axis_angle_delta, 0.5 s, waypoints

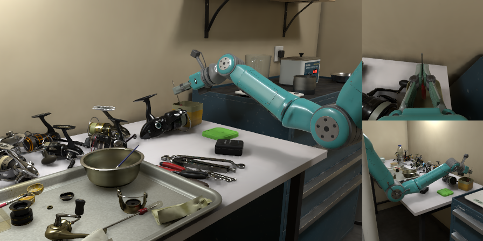R 1086 -56 122, 90 16 -41, 17 -99 0, 2. Camera 199 799 327, 69 -68 -25, -70 -71 0

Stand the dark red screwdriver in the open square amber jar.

position: 0.0 0.0 -0.8; rotation: -0.81 0.58 -0.04 0.5; gripper: 2.0
